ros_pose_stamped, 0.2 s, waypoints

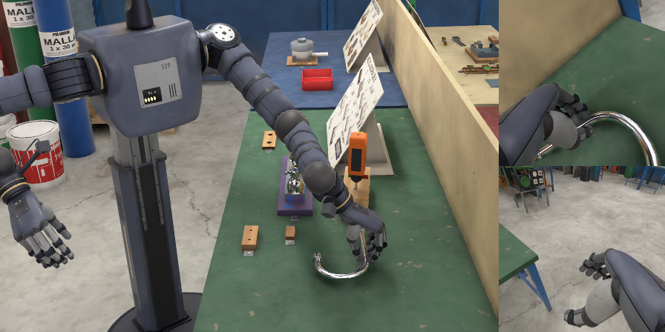R 435 -393 172, 15 47 -87, 95 -31 0, 68, tips 15 5 124, 21 88 126, 4 88 125, -13 89 122, -27 89 109. L 705 198 36, 1 0 -100, -64 -77 0, 10, tips 16 -34 124, 23 -58 125, 4 -58 125, -12 -58 121, -28 -55 109. Base. Camera 1539 -635 838, -76 48 -43, 56 83 -6
right_pose: {position: {x: 0.4346, y: -0.3930, z: 0.1723}, orientation: {x: -0.782, y: -0.568, z: -0.209, w: 0.152}}
right_gripper: {position: 0.0682}
right_thumb: {thumb_x: 0.0152, thumb_y: 0.0050, thumb_z: 0.1245}
right_index: {index_x: 0.0208, index_y: 0.0881, index_z: 0.1256}
right_middle: {middle_x: 0.0043, middle_y: 0.0884, middle_z: 0.1254}
right_ring: {ring_x: -0.0129, ring_y: 0.0886, ring_z: 0.1220}
right_little: {little_x: -0.0271, little_y: 0.0894, little_z: 0.1091}
left_pose: {position: {x: 0.7047, y: 0.1983, z: 0.0355}, orientation: {x: 0.940, y: -0.342, z: 0.003, w: 0.001}}
left_gripper: {position: 0.0095}
left_thumb: {thumb_x: 0.0162, thumb_y: -0.0335, thumb_z: 0.1242}
left_index: {index_x: 0.0235, index_y: -0.0579, index_z: 0.1252}
left_middle: {middle_x: 0.0041, middle_y: -0.0581, middle_z: 0.1248}
left_ring: {ring_x: -0.0124, ring_y: -0.0576, ring_z: 0.1210}
left_little: {little_x: -0.0276, little_y: -0.0550, little_z: 0.1095}
base: {forward: 0.0000, left: 0.0000, turn_left: 0.000}

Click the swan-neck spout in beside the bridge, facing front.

right_pose: {position: {x: 0.4341, y: -0.3931, z: 0.1725}, orientation: {x: -0.781, y: -0.569, z: -0.209, w: 0.152}}
right_gripper: {position: 0.0687}
right_thumb: {thumb_x: 0.0151, thumb_y: 0.0051, thumb_z: 0.1245}
right_index: {index_x: 0.0208, index_y: 0.0887, index_z: 0.1256}
right_middle: {middle_x: 0.0038, middle_y: 0.0894, middle_z: 0.1253}
right_ring: {ring_x: -0.0129, ring_y: 0.0884, ring_z: 0.1220}
right_little: {little_x: -0.0276, little_y: 0.0906, little_z: 0.1083}
left_pose: {position: {x: 0.6999, y: 0.1972, z: 0.0704}, orientation: {x: 0.940, y: -0.342, z: 0.003, w: 0.001}}
left_gripper: {position: 0.0000}
left_thumb: {thumb_x: 0.0202, thumb_y: -0.0716, thumb_z: 0.1050}
left_index: {index_x: 0.0196, index_y: -0.0367, index_z: 0.1153}
left_middle: {middle_x: 0.0046, middle_y: -0.0461, middle_z: 0.1191}
left_ring: {ring_x: -0.0121, ring_y: -0.0541, ring_z: 0.1201}
left_little: {little_x: -0.0275, little_y: -0.0549, little_z: 0.1095}
